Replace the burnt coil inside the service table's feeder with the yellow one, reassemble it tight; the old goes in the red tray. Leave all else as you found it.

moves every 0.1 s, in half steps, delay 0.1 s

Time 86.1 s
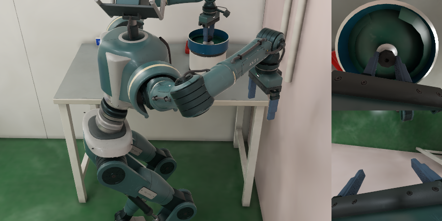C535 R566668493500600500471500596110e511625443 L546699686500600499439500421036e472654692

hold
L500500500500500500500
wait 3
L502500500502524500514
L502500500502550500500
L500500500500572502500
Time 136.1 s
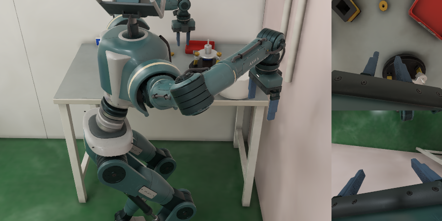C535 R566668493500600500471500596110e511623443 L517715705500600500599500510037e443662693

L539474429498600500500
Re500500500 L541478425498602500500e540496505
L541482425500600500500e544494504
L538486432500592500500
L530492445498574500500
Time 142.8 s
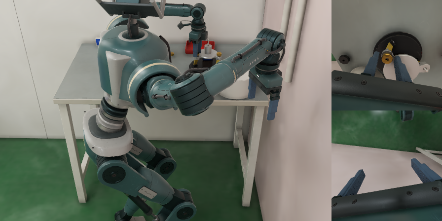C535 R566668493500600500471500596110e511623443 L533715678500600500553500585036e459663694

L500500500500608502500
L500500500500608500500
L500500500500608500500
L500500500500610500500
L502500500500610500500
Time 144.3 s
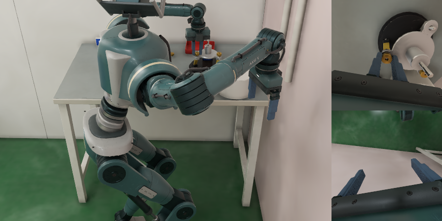C535 R566668493500600500471500596110e511623443 L532715679500600500597500524023e459664694

L502500498500390500500
L502500498500390500500e502494502
L502500498500390498500
L502500498500388498500
L502500498500388500500
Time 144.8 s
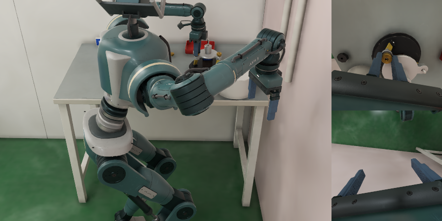C535 R566668493500600500471500596110e511623443 L532715679500600500529500596023e459663694

L502500498500388500500
L502500498500390500500
L502500498502390500500
L502500498502388500500e502498500
L502500498500388500500
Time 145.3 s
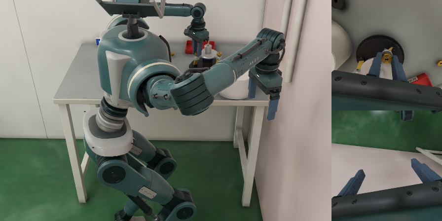C535 R566668493500600500471500596110e511623443 L532715679500600500432500574023e459664694

L502500498500388500500
L502500498500390500500
L504500497500390500500
L504500497500390500500e500494502
L504500497500390498500
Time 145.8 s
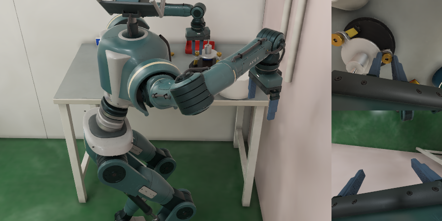C535 R566668493500600500471500596110e511623443 L532715679500600500402499479023e459664694

L502500498500396498500
L504500497500434498500
L504500497500476500500
hold
hold
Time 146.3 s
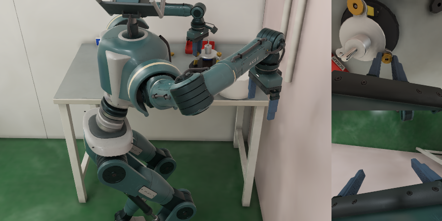C535 R566668493500600500471500596110e511623443 L532715679499600500431499428023e459663694

L500500500500500500500
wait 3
L502500498500522498513
L504500497500548498500
L502500498500576500500
L500500500500598500500
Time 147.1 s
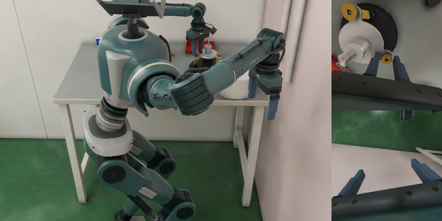C535 R566668493500600500471500596110e511623443 L533715678500600500419500441036e459664694

L500500500500606500500
L500500500500608500500
L500500500500610500500
L500500500500610500500e500496500
L500500500500608502500
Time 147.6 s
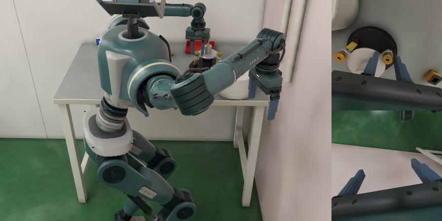C535 R566668493500600500471500596110e511623443 L533715678500600500406500535036e459664694

L500500500500608502500
L500502500500608500500
L500500500500610500500
L500500500500610500500
L500500500500610500500e500492502
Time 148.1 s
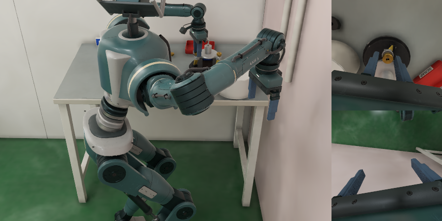C535 R566668493500600500471500596110e511623443 L533715678500600500482500598036e459664694

L500500500500608500500
L500498500500608500500
L500500500500610500500
L500500500500610500500
L500500500500608502500
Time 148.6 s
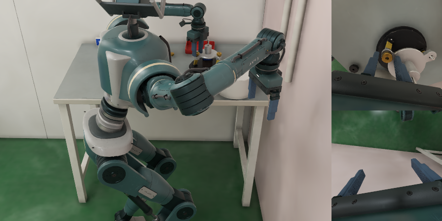C535 R566668493500600500471500596110e511623443 L533715678500600500576500565036e459664694

L500500500500608502500
L500500500500608500500
L500500500500610500500e498496500
L500500500500610500500
L500500500500598500478
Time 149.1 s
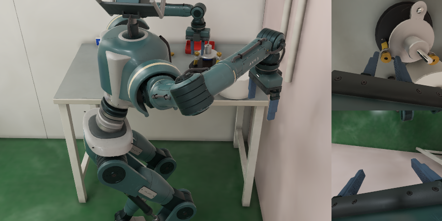C535 R566668493500600500471500596110e511623443 L533715678500600500595500468036e459664694

L500502500500538500500
L500500500500472500500
L504500497500428498500
L502500498500402498500
L502500498500392498500e500492502
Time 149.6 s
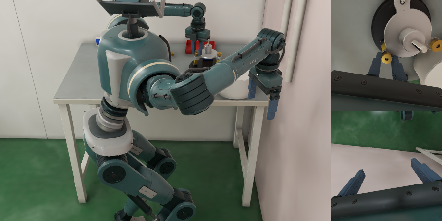C535 R566668493500600500471500596110e511623443 L532715679500600500589500455023e459664694

L502500498500388500500
L504500497500388498500
L504500497500388498500
L502500498500388498500
L502500498500390498500
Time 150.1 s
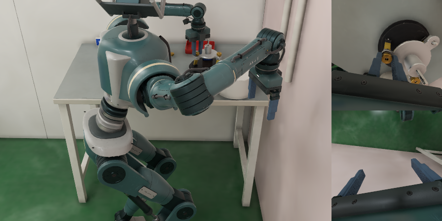C535 R566668493500600500471500596110e511623443 L532715679499600500585500553023e459663694

L502500498500390498500
L502500498500390498500
L502500498500390500500
L502500498500388500500e502496500
L502500498502390500500
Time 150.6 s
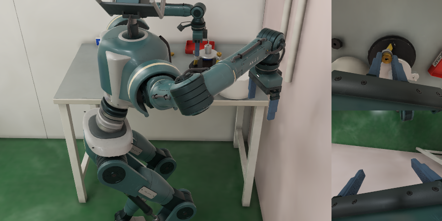C535 R566668493500600500471500596110e511623443 L532715679500600500498500600023e459664694

L502500498502390500500
L502500498500388500500
L502500498500388500500
L501500496500388500500e500492502
L503500495502390500500
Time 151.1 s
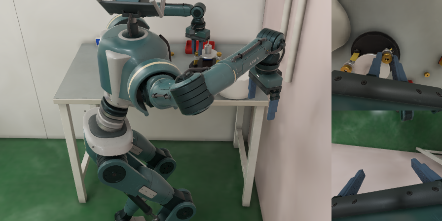C535 R566668493500600500471500596110e511623443 L532715679500600500413500549023e459664694

L503500495500388500500
L503500495500390498500
L504500497500390498500
L504500497500396498500
L504500497500436498500
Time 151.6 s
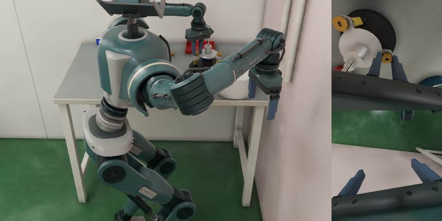C535 R566668493500600500471500596110e511623443 L532715679499600500413499450023e459664694

L504500497500476498500
hold
hold
L500500500500500500500
hold
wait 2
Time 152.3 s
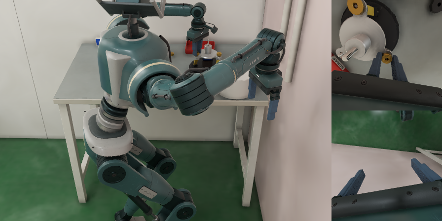C535 R566668493500600500471500596110e511623443 L532715679499600500431499427023e459664694

L502500498500522498512
L504500497500550498500
L502500498500576500500
L500500500500596500500
L500500500500608500500
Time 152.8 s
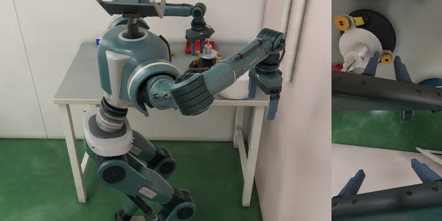C535 R566668493500600500471500596110e511623443 L533715678500600500407500464035e459664694

L500500500500610500500
L500500500500610500500
L500500500500608500500e500496500
L500500500500608500500
L500500500500608500500
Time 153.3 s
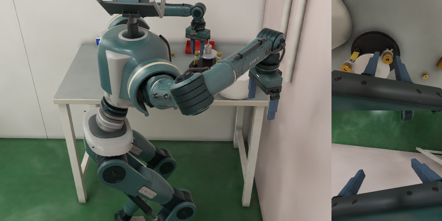C535 R566668493500600500471500596110e511623443 L533715678500600500422500562035e459664694

L500500500500608502500
L500500500500610502500
L500500500500608500500
L500500500500608500500e500492502
L500500500500610500500
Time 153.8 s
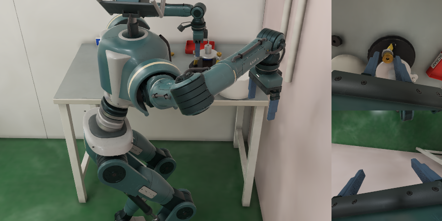C535 R566668493500600500471500596110e511623443 L533715678500600500513500599035e459665694

L500498502500610500500
L500500500500610502500
L500500500500608502500
L500500500500608500500
L500500500500608500500
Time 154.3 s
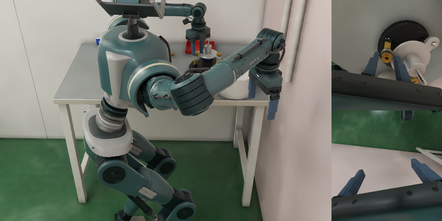C535 R566668493500600500471500596110e511623443 L533714678500600500592500538035e460664694

L500500500500608500500
L500500500498608500500e500494500
L500500500500608500500
L500500500500598500478
L500502500500540500500
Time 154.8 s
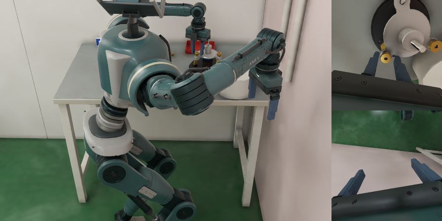C535 R566668493500600500471500596110e511623443 L533715678500600500581500441035e459664694

L500500500500474500500
L504500497500426500500
L502500498500400500500
L502500498500392498500
L502500498500390498500e500498500
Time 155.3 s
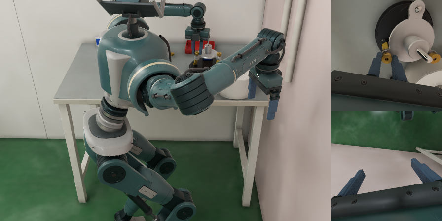C535 R566668493500600500471500596110e511623443 L532715679500600500599500483023e459664694

L504500497500388498500
L504500497500390498500
L502500498502390498500
L502500498502388500500e500494502
L502500498500388498500
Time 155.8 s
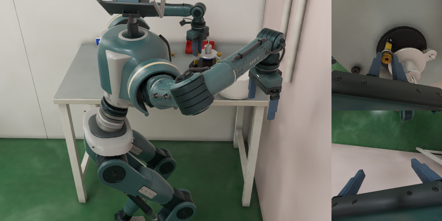C535 R566668493500600500471500596110e511623443 L532715679499600500565500576023e459665694

L502500498500390498500
L502500498500390500500
L502500498500390500500
L502498498502390500500
L502498498502388500500
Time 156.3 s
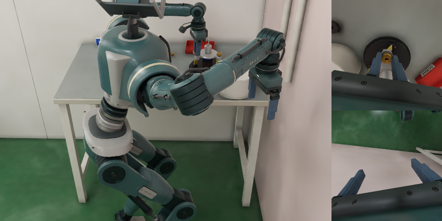C535 R566668493500600500471500596110e511623443 L532715679500600500468500595023e459664694

L502498498502388500500
L502498498500390498500e500494500
L502498498500390498500
L504498497500390500500
L504498497500390500500
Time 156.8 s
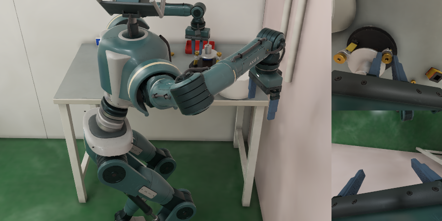C535 R566668493500600500471500596110e511623443 L532714679500600500402500520023e459664694

L504498497502390498500
L504496497502390498500
L504492497500398498500
L502494498500436498500e500490502
L502498498
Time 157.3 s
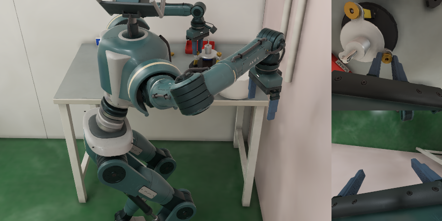C535 R566668493500600500471500596110e511623443 L533714679500600500428500430023e459665694

L502498498500496500500
hold
hold
L501476496500502498500
L498460492500510498500
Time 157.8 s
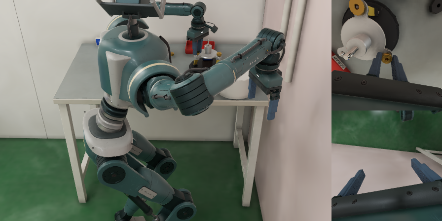C535 R566668493500600500471500596110e511623443 L532713679500600500431500427023e459663694

L483472477498540500500
L468498461498572502500
L461518455500588500500
L463534454500594500500
L466546460500598500500
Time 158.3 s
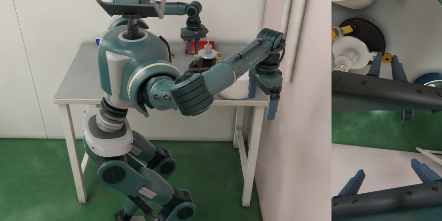C535 R566668493500600500471500596110e511623443 L526711670501600500403501475023e456663694

L471556465498596500500
L474560468498596502500
L476562468500598500500
L478562472500598500500
L482560479500594500500
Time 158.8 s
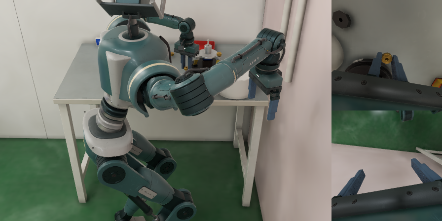C535 R566668493500600500471500596110e511623443 L518727660500600500422500563023e451666694

L490556488500576500500e506506499
L497550494500554500500
L500542498500530500500
L500534500
L500518502500502500500
